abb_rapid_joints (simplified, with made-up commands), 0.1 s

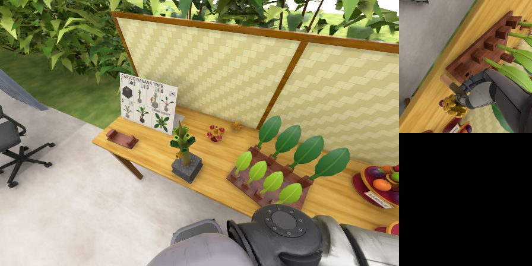R joints 47 126 37 140 -37 60 -117, 16 -424 101, -32 -74 -59, 88 0 -48, 8, tips 14 28 104, 17 49 105, 4 48 105, -11 44 102. Torso joints 837. Base. Camera 121 -24 743, 59 -18 -79, -29 -96 0
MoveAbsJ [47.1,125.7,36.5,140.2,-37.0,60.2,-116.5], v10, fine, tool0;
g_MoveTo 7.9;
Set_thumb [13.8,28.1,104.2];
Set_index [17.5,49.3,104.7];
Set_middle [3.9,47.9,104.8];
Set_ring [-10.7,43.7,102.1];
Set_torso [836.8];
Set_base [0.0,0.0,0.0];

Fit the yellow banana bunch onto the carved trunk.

MoveAbsJ [53.3,118.2,37.3,141.2,-13.6,70.5,-123.0], v300, fine, tool0;
g_MoveTo 0.0;
Set_thumb [12.9,38.0,101.1];
Set_index [17.7,44.1,103.5];
Set_middle [4.0,44.7,103.3];
Set_ring [-9.9,41.7,101.7];
Set_base [0.0,0.2,0.0];
